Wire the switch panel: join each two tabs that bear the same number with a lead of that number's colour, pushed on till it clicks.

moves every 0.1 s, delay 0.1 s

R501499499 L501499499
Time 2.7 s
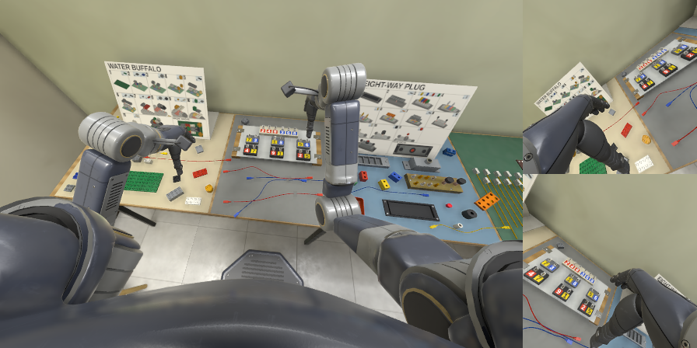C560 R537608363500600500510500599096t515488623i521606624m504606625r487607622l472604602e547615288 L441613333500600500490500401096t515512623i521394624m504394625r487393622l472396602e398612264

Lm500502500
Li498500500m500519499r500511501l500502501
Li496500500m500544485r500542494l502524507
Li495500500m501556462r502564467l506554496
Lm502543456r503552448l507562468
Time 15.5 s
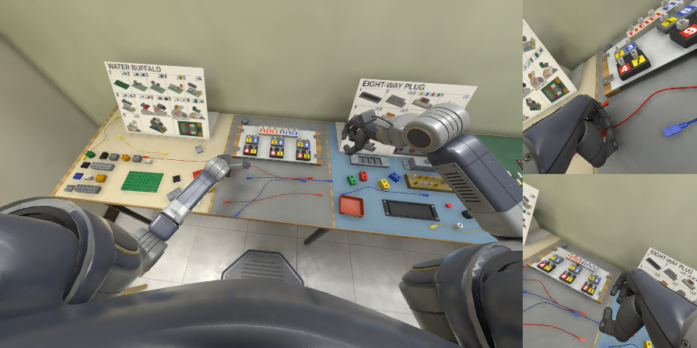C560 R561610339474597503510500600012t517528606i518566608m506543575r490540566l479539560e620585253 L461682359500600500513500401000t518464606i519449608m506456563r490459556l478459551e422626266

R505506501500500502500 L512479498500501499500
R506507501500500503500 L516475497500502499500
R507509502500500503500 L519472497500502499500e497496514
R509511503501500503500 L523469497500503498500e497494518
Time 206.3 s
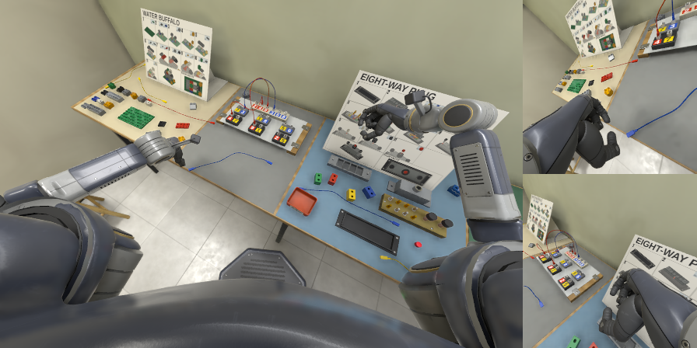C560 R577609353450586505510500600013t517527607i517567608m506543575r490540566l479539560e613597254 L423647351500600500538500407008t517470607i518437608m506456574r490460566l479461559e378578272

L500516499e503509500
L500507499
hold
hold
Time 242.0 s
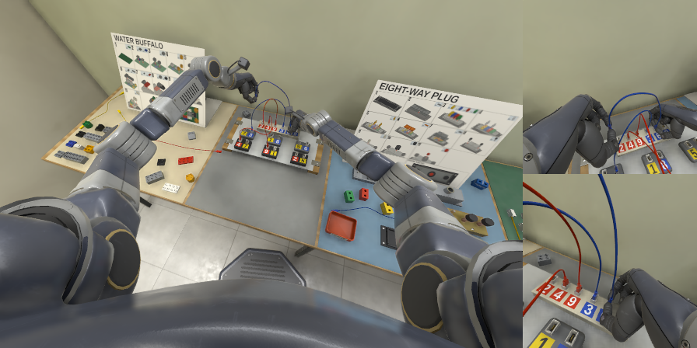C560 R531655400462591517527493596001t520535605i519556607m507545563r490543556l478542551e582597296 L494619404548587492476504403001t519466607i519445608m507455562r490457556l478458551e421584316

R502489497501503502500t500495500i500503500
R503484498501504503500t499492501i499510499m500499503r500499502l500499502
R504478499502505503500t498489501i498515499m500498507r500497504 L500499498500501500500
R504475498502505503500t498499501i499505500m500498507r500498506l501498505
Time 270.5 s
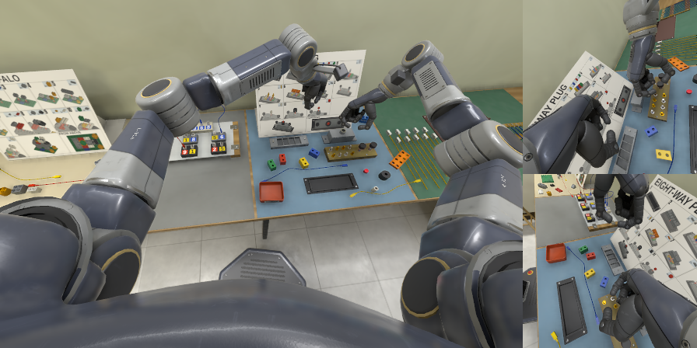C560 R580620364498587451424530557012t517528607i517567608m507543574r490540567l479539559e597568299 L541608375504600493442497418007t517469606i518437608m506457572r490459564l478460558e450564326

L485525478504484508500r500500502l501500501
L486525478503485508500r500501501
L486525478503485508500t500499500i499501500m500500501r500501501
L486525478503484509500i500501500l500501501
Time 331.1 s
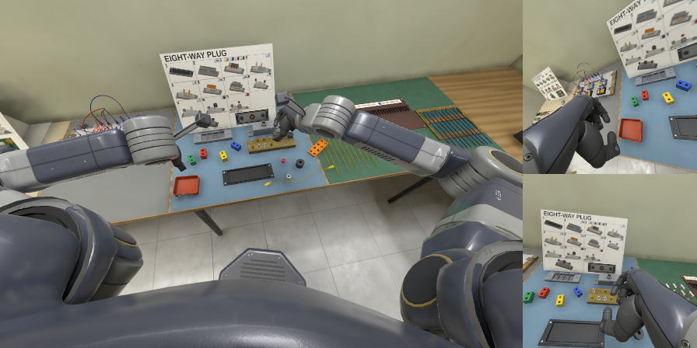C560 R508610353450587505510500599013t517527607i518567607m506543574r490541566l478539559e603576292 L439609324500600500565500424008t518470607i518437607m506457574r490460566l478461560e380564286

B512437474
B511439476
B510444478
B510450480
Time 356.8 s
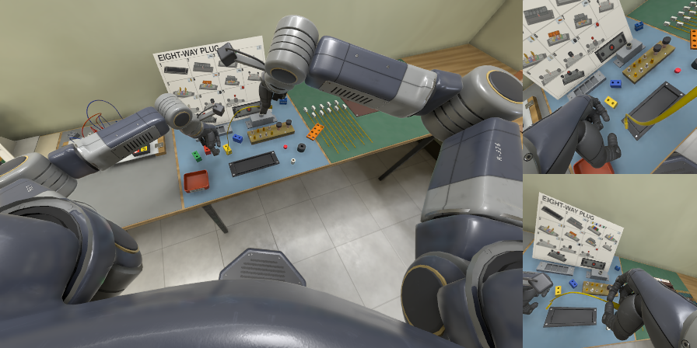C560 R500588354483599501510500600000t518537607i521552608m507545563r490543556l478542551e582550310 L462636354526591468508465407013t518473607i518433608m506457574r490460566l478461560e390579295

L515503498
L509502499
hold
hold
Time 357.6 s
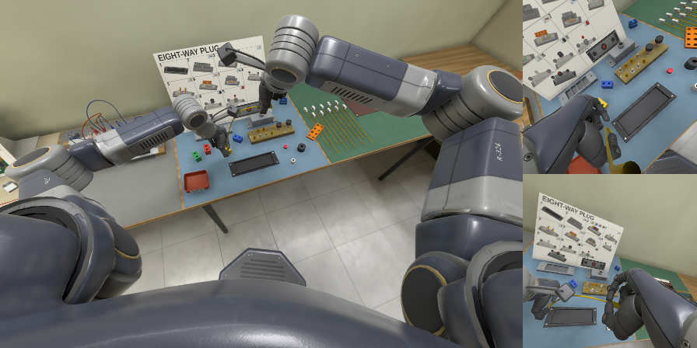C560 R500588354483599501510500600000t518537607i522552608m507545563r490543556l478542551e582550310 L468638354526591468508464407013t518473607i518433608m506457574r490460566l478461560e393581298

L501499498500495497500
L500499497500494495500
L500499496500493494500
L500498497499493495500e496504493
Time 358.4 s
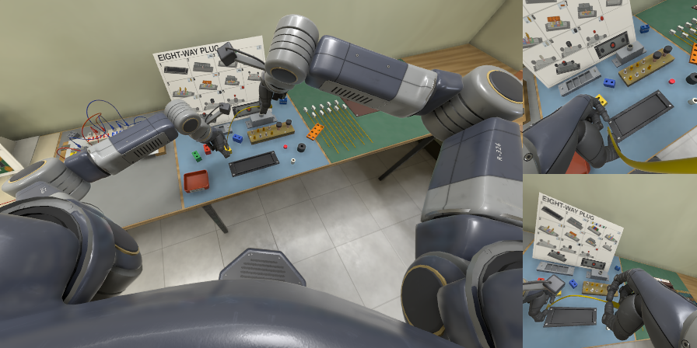C560 R500588354483599501510500600000t518537607i522552608m507545563r490543556l478542551e582550310 L468637352542586472519462410013t518473607i518433608m506457574r490460566l478461560e390585292

hold
hold
hold
Lt500495500i500505500
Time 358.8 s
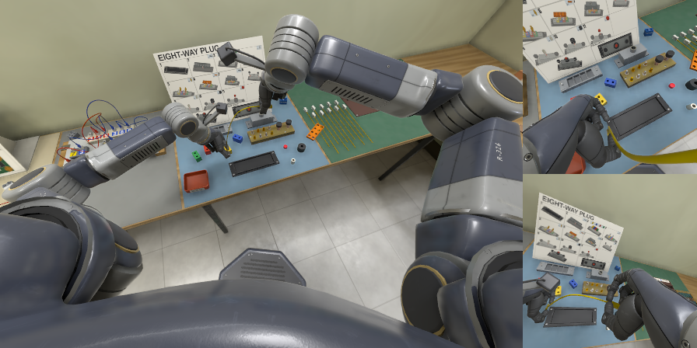C560 R500587354483599501510500600000t518537607i522552608m507545563r490543556l478542551e583550310 L469637352546585474522461411013t518473607i518433608m506457574r490460566l478461560e390587290

hold
Li500505500
Lt500498500i501505500
Li501505500
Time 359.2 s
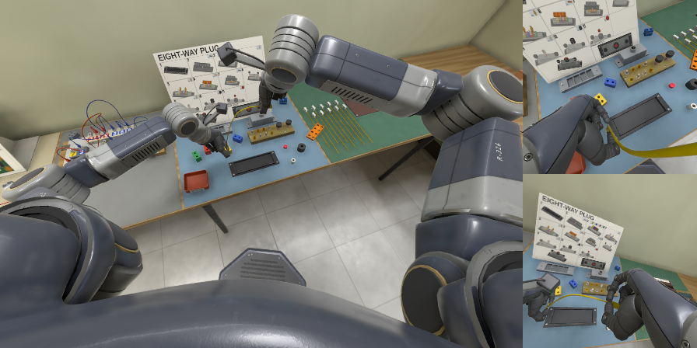C560 R500587354483599501510500600000t518537607i522552608m507545563r490543556l478542551e582550310 L469637352546585474522461411006t518468607i518438608m506457574r490460566l478461560e390587290

Lt500499500i501505500
Rt502505498i499495496 Lt500498500i500505500
Lt500497500i500505500
Lt500496500i501505500
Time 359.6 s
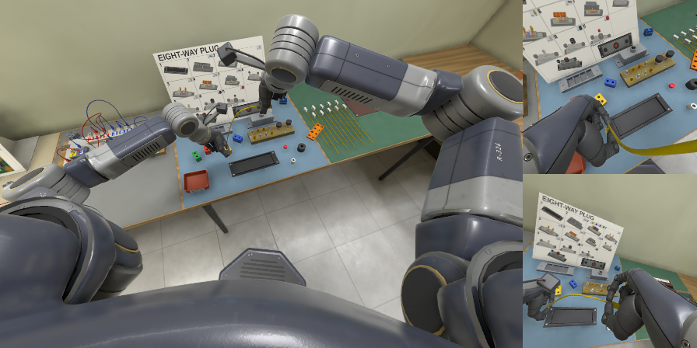C560 R500587354483599501510500600000t518537607i521552608m507545563r490543556l478542551e582550310 L469637352546585474522461411002t518467607i519443608m506457574r490460566l478461560e390587290

Li501505499
Lt500497499
Lt500501499i500501499
Lt500499498i500502498m500500498r500499498l500499498
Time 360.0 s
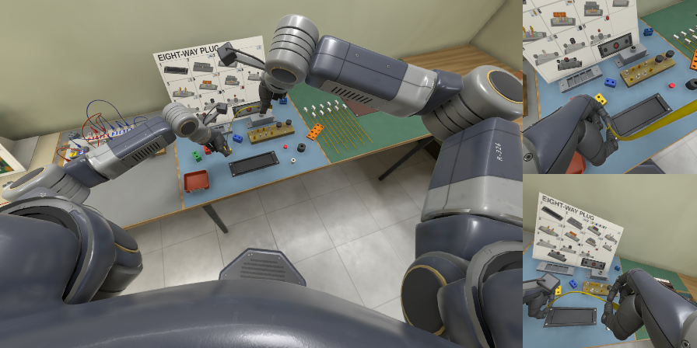C560 R500587354483599501510500600000t519537607i520552608m507545563r490543556l478542551e582550310 L469637352546585474522461411000t518463607i519448608m506457574r490460566l478461560e390587290

Li500502499m500500497r500500497l501500497
Lt500498499m500500497l501500497
Lm500500497r500500497l501500497
Li500502499m500500497
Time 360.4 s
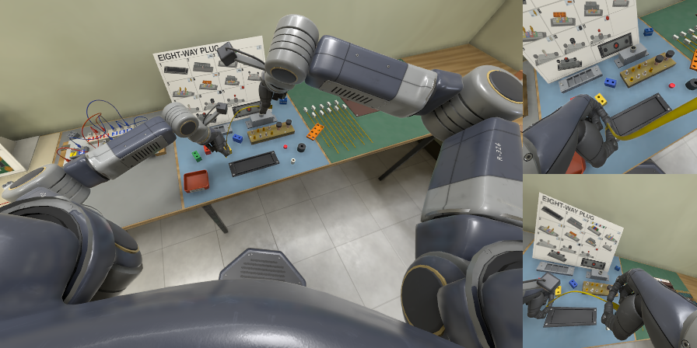C560 R500587354483599501510500600000t519537607i520552608m507545563r490543556l478542551e582550310 L469637352546585474522461411000t517464605i519449608m506457571r490460563l479461557e390587290

Lt500498500
Lm500500498r500499498l500499499
Lt500499500i500501500m500500499r500500499
Lt500500499i500499500m500500501r500500501l500500501
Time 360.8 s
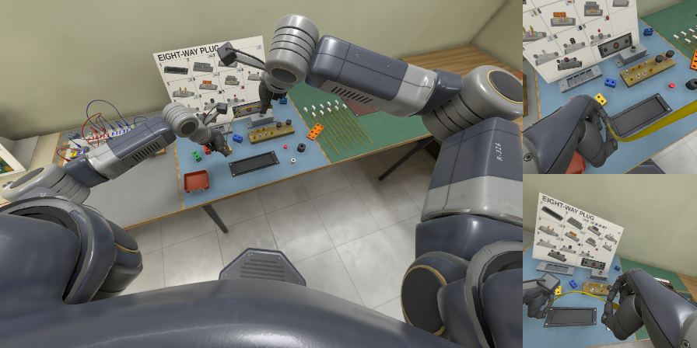C560 R500587354483599501510500600000t519537607i520552608m507545563r490543556l478542551e582550310 L469637352546585474522461411000t517463606i519449608m506456569r490460561l479460555e390587290

Lt500502499i500498500l500501501
Lt500504501i500497500r500500501
Lt500505501i499496500
Lt500508502i498489500m500500501r500500501l500500501
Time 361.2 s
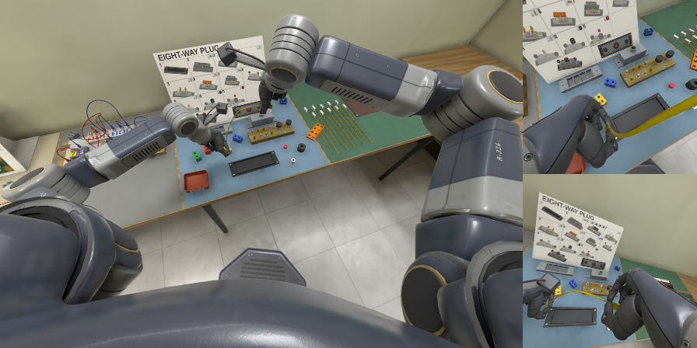C560 R500587354483599501510500600000t519537607i520552608m507545563r490543556l478542551e582550310 L469637352546585474522461411000t517465605i519447608m506456569r490460562l479461556e390587290

Lt500508501i498488500m500500502r500500502l500500502
Lt500504500m500500502
Lm500500502r500500502l500500502
Lm500500503r500500502
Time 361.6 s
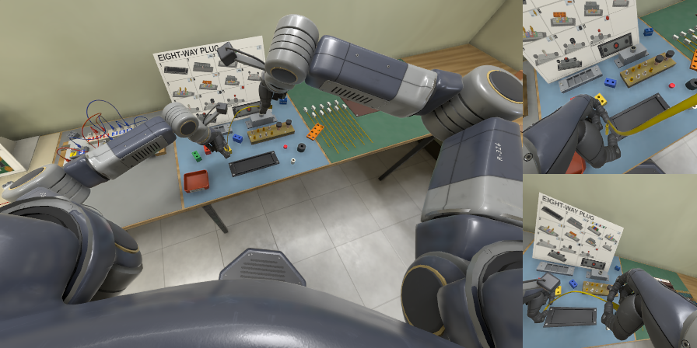C560 R500587354483599501510500600000t519537607i520552608m507545563r490543556l478542551e582550310 L469637352546585474522461411013t517473607i517435608m506456571r491460564l478461558e390587290

Li500499500
Ll501500501
hold
hold
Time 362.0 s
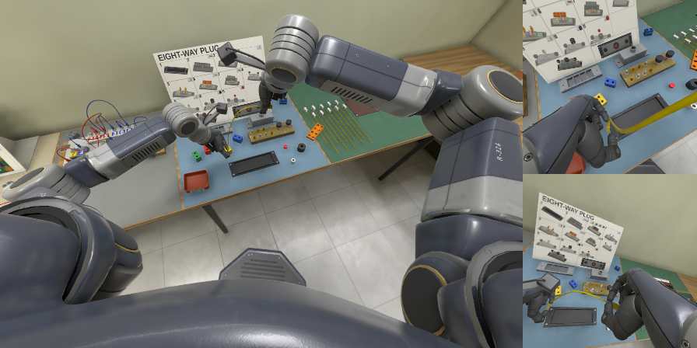C560 R500587354483599501510500600000t519537607i520552608m507545563r490543556l478542551e582550310 L469637352546585474522461411013t517473607i517433608m506457574r491460566l479461559e390587290

hold
hold
hold
L500500500499504500500
L500501500499507500500
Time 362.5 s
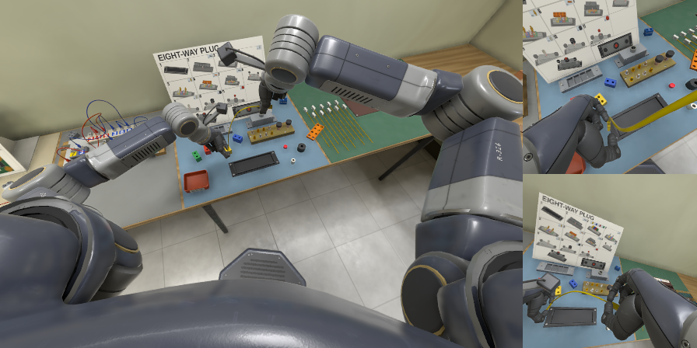C560 R500587354483599501510500600000t519537607i520552608m507545563r490543556l478542551e582550310 L469637352546585474521461411013t517473607i517433608m506457574r491460566l479461559e390586290

L501501501499508501500
L501501501499509501500
L500501501498509501500e503494508
L501501501498509500500
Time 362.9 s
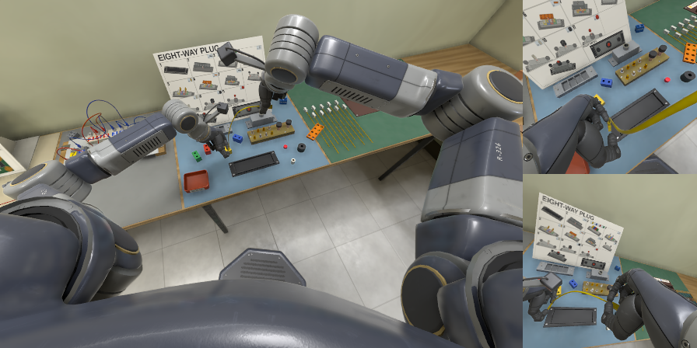C560 R500587354483599501510500600000t519537607i520552608m507545563r490543556l478542551e582550310 L469638352542585467511459409013t517473607i517433608m506457574r491460566l479461559e391586292

L501501501499509500500
L501501501499508501500
hold
hold
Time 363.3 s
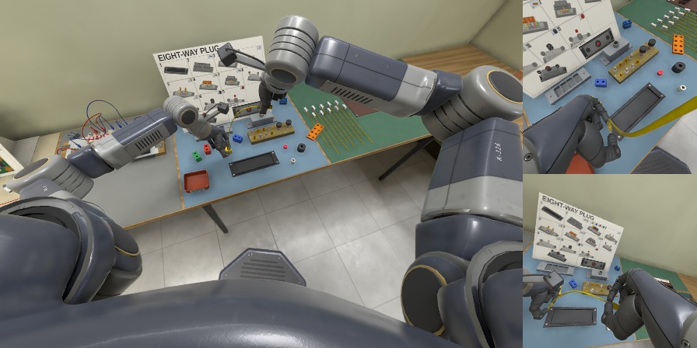C560 R500588354483599501510500600000t519537607i520552608m507545563r490543556l478542551e583551310 L469639353536584459499457410013t517473607i517433608m506457574r491460566l479461559e392584295

hold
Lt500495500i500505500
L500499499
Li500505500
Li501505500
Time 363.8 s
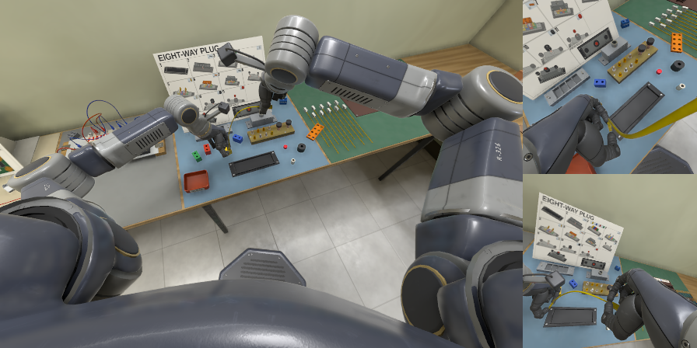C560 R500588354483599501510500600000t519537607i520552608m507545563r490543556l478542551e583551310 L468639353536584459499457410008t517470607i518436608m506457574r491460566l479461559e392584295

Lt500499500i501505500
Lt500499500i501505500
Lt500497500i500505500
Lt500497500i500505500
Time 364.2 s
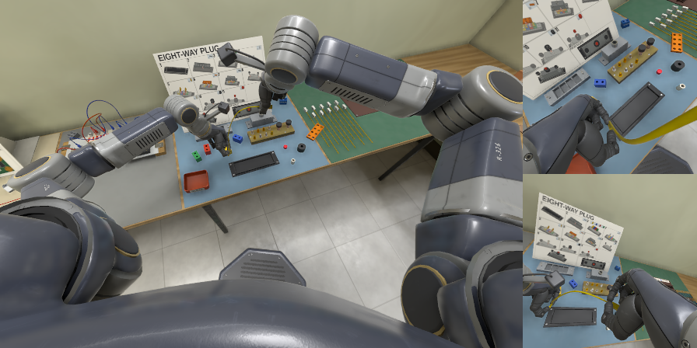C560 R500588354483599501510500600000t519537607i520552608m507545563r490543556l478542551e583551310 L468639353536584459499457410003t517467607i519442608m506457574r491460566l479461559e392584295

Lt500499500i500501500
Lt501499498i501502498m500500499
Lt501496497i501504496m500500497r500500497l500500497
hold
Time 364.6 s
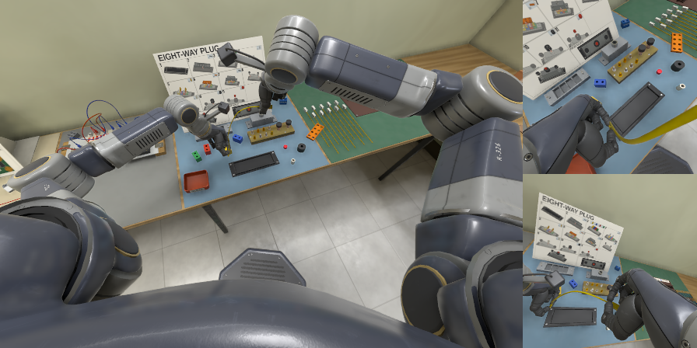C560 R500588354483599501510500600000t519537607i520552608m507545563r490543556l478542551e582551310 L468639353536584459499457410001t517466607i519444609m506457574r491460566l479461559e392584295

Li500505498m500500497
Lt500496499i501505498m500500497r499500497l501500498
Lm500500497l501499498
Lm500500497r500500497l501499498
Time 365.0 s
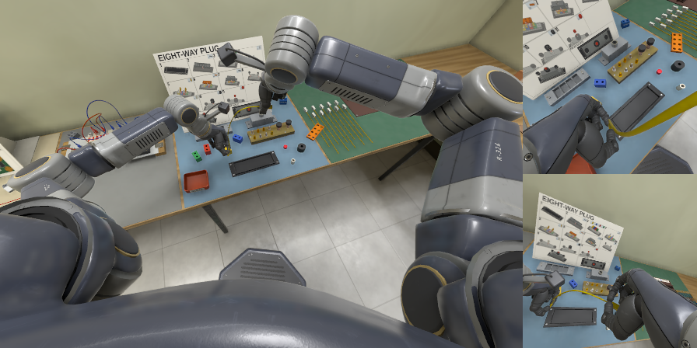C560 R500588354483599501510500600000t519537607i520552608m507545563r490543556l478542551e583551310 L468639353536584459499457410000t518466606i519445608m507456570r490460563l479461556e392584295

Lm500500497r500500497l500500498
R501500499501500501500t501506497i501494495 L500498499t501494497i501507496m500500497l500500498
R502502498501500503500i501493495 L499496499500501501500m500500497r500499497l500500498
R504506498500501505500t500507497 L498492499t500493497i501508496m500500497l500499498
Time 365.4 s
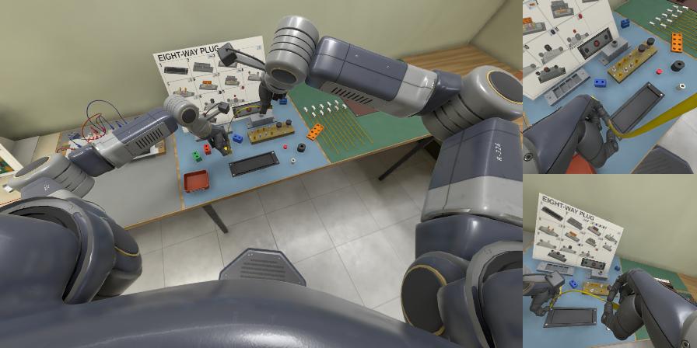C560 R500588354482598502509500600000t519537607i521552608m507545563r490543556l478542551e584552309 L468638353536584459499457410000t518465606i519445608m507456566r490460559l479460553e392584295

R506509499501501507500i500492495 L498488500501500502500m500499498
R507512499501500509500 L497484501501500503500
R508515498501500512500 L495481501500501504500t501493497m500499499r499499499l500499499e499483508
R509519498501500514500 L494477501500501505500
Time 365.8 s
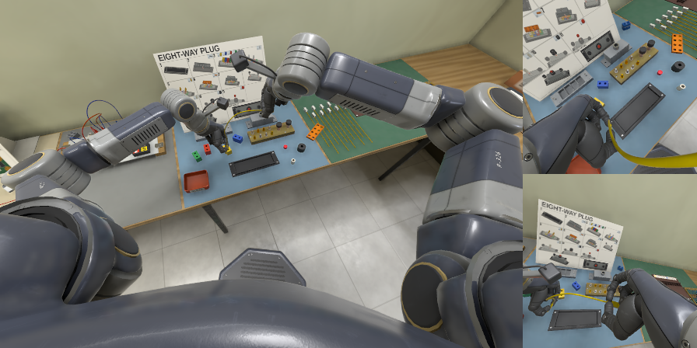C560 R502592354471596503510500599000t518537607i522552608m507545563r490543556l478542551e591560305 L467633354533585460500457410000t517465606i519445609m507456563r490459557l479459552e391579297

R509522498502500516500e526536477 L494473501500501506500
R507524498502500517500e523539474 L495471501500502507500r500498499
R503525498502500516500e516539475 L497470501500502508500
R498527498502500514500e509539477 L499468501500502510500
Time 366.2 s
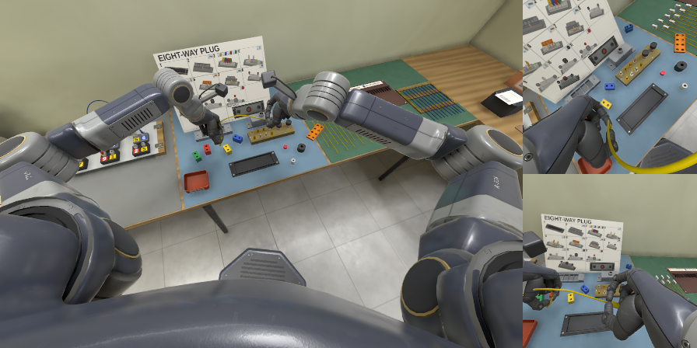C560 R504601354451587505510500599000t518537607i522552608m507545563r490543556l478542551e599572297 L464623355525588459502458409000t517465606i519445609m507455563r490458556l478458551e391572300

R494528499501500513500e503538479 L501466501500502512500
R491528500501500512500t502507496e498535481 L503467502501502513500
R489526501501500511500e494530485 L504469501501503513500
R488523500501500508500 L505472500500503512500
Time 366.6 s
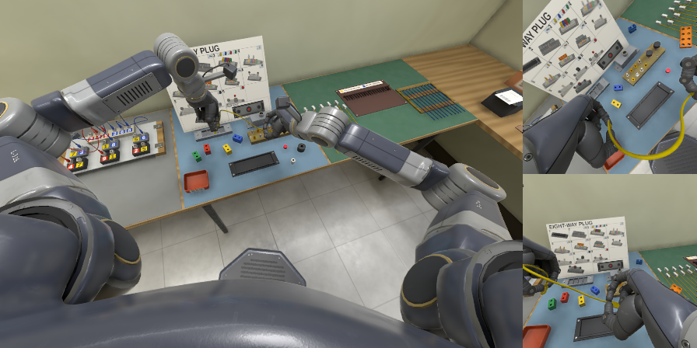C560 R501613354435575507510500599000t518537607i522552608m507545563r490543556l478542551e601589288 L463609356508591460507459409000t517465606i519445609m507455563r490457556l478458551e396558307

R489520500501500506500 L505477500500502510500
R491514499501500505500 L504483500500501507500
R494509499500500503500 L503488500500501505500
R497505499500500502500t501504499i499495497 L501493499500501503500
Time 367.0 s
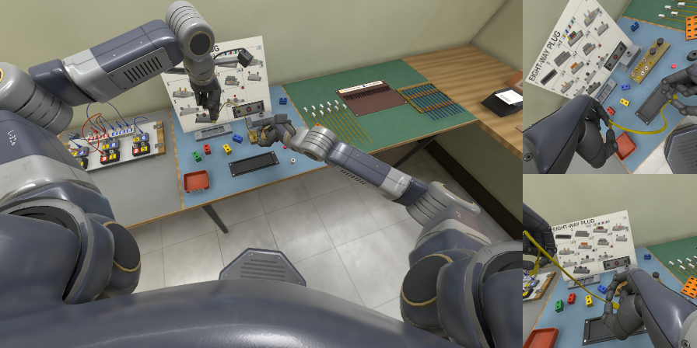C560 R495622354427568507510500600000t519537606i522552608m507545563r490543556l478542551e597599283 L464598356492591460510461409000t517465606i519445609m507455563r490457556l478458551e403548313

Rt499500500i500499500 L500497499
R500500499t500498500i500502500
Rt500497500i500503500
Rt501496500i501505500
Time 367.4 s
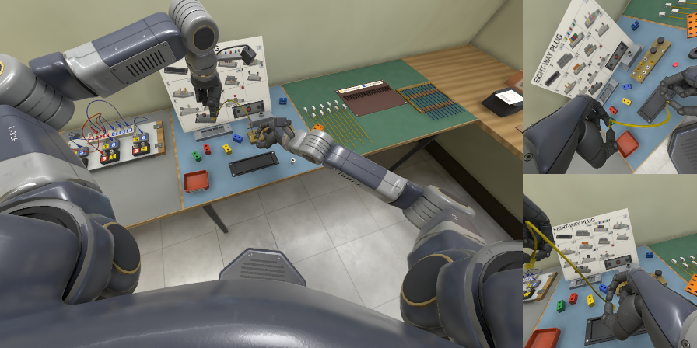C560 R495623354426567507510500600000t518536607i522552608m507545563r490543556l478542551e597600283 L465597356490591460510461408000t517465606i519445609m507455563r490457556l478458551e404548313

Rt499492498i499513500m500499505r500498504l501498502
Rt499493500i498512500m500499506l500499503
Ri496509500m500500506r500498507l501498506
Rt499498501m500500506r500500504l500499503
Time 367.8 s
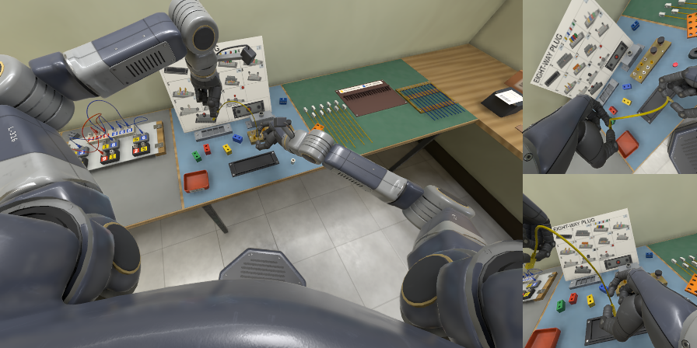C560 R495623354426567507510500600010t518529606i522563608m507544567r490542558l478541553e596600283 L465597356490591460510461408000t517465606i519445609m507455563r490457556l478458551e404548313

Ri498501500m500499505r500500502
R502499499500500499500i498500500m500499504r500500502l501499503
R505499499500501498500l501499503
R510499498500501496500r500500502
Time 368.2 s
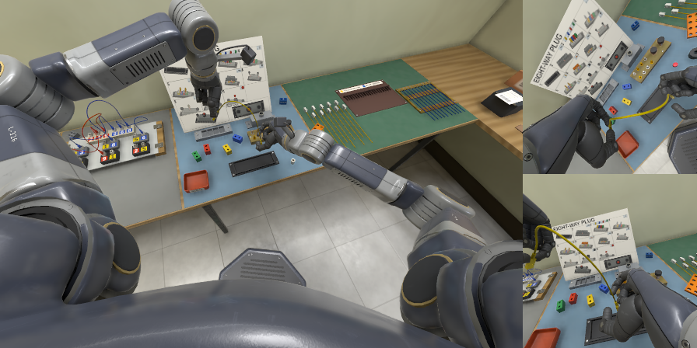C560 R495623354427567507510500600013t517528607i518567608m507543573r490541563l479539557e597599283 L465597356490591460510461409000t517465606i519445609m507455563r490457556l478458551e404548313

R515499498500500494500r500500502l500500502e510488501
R520499497499500492500e514482502
R524500496499500491500r500499501e515481500
R526500496499500490500r500499501 Li502508495
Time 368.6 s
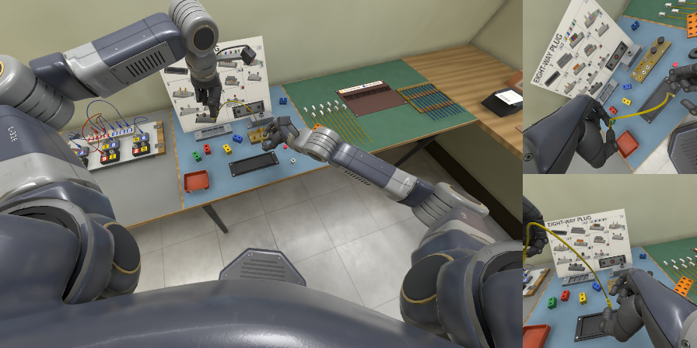C560 R501623354432573507511500599013t517528607i517567608m507543574r490541565l479539560e600595283 L465597356490591460510461408000t517465606i519445609m507455563r490457556l478458551e404548313

R527499497499500490500
R525499497499499490500
R522499497499500491500
R517499497500500494500e507487499
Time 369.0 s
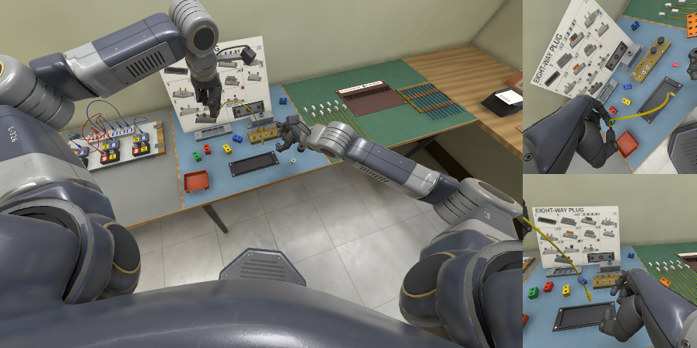C560 R513623353444583506510500599013t517527607i517567608m507543574r490540566l479539560e606588281 L465597356490591460510461408000t517465606i520445608m507455563r490457556l478458551e404548313

R511499498500500496500
R506499499500500497500
hold
L500499499
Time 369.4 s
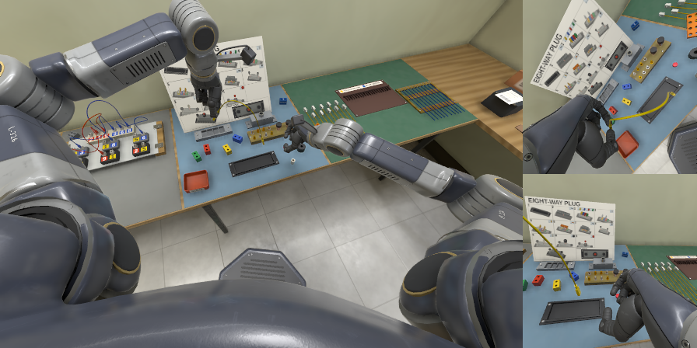C560 R519623352450586506510499599013t517527607i517567608m507543574r490540566l479539560e609584281 L465597356490591460510461409000t517465606i520445608m507455563r490457556l478458551e404548313

hold
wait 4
R499500499
Lt502494498i501508494
hold
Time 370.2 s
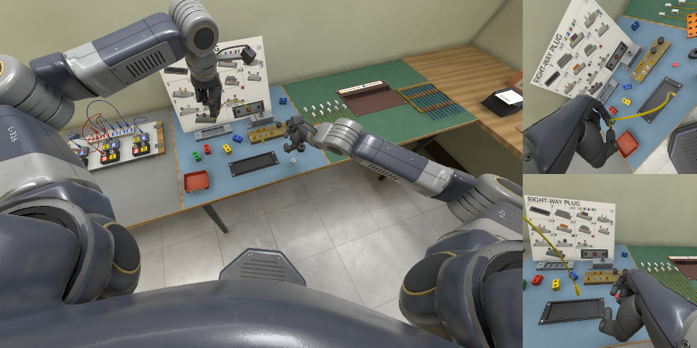C560 R519623352450587506510499599013t517527607i517567608m507543574r490540566l479539560e609584281 L465597356490591460510461408000t517465606i520445608m507455563r490457556l478458551e404548313

R500499499
hold
hold
hold
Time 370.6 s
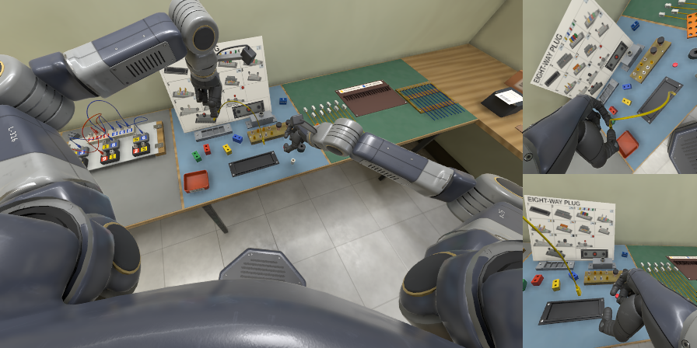C560 R519623352450587506510499599013t517527607i517567608m507543574r490540566l479539560e609584281 L465597356490591460510461408000t518466606i520445608m507455563r490457556l478458551e404548313

hold
R498500500499498499500
R495500503498495497500
R491501506497491495500
